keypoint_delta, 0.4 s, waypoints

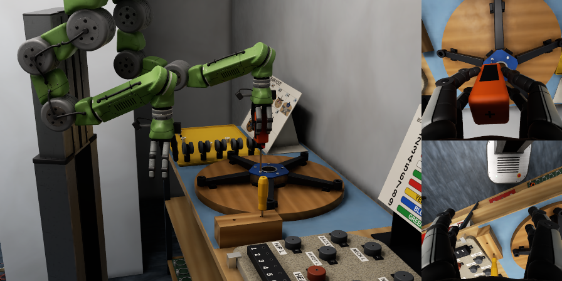R -143 563 1451, 0 100 0, 15 0 99, 126, tips 18 -74 147, 18 74 147, -18 74 147, -18 -74 147. L 171 542 1744, 1 100 -2, -11 2 99, 34, tips 20 22 145, 18 -27 146, -18 -24 146, -18 25 146. Base. Camera 782, 0 32 95, 100 1 0

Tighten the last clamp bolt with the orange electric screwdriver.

R499500500 L499510499502500485498501515t499471487i500544478m500540479r500458479 B500500500
